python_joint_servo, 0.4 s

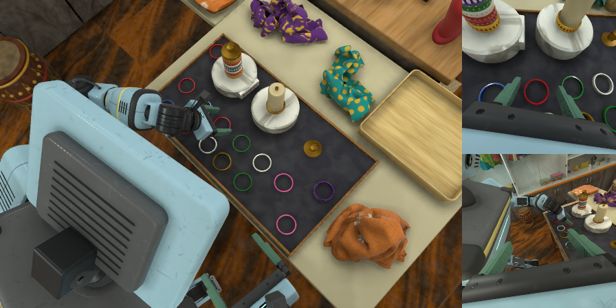R joints 77 33 0 139 -64 89 3, 304 -127 356, -3 92 -40, 100 2 -3, 110. L joints 64 56 -49 131 -145 78 52, 498 241 52, 61 -10 -78, -16 -99 0, 72. Torso joints 385. Base. Camera 353 -151 1004, 11 29 -95, 80 -59 -9
right.servo_j([1.341, 0.584, 0.001, 2.431, -1.114, 1.548, 0.061])
right.gripper.move(0.110)
left.servo_j([1.126, 0.979, -0.847, 2.291, -2.538, 1.368, 0.909])
left.gripper.move(0.072)
torso.move(0.385)
base.move(0.000, 0.000, 0.000)

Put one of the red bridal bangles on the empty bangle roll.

left.servo_j([1.076, 0.979, -0.865, 2.271, -2.593, 1.319, 0.915])
